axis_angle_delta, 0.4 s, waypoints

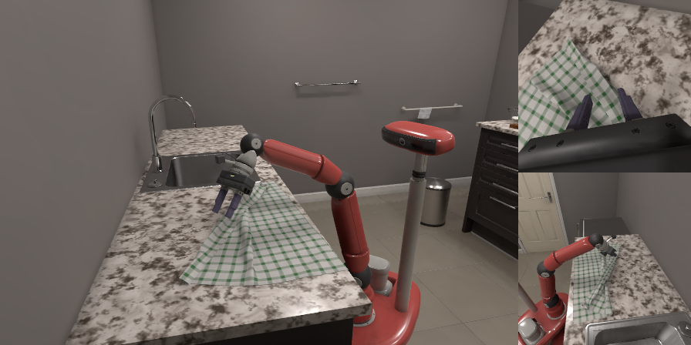R 468 -288 987, 64 -6 -77, -11 -99 -1, 46. Camera 1134 317 1415, -77 -54 -33, -57 82 -3

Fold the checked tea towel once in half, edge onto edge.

position: 6.9 1.8 -3.3; rotation: 0.03 -0.16 0.99 16.4
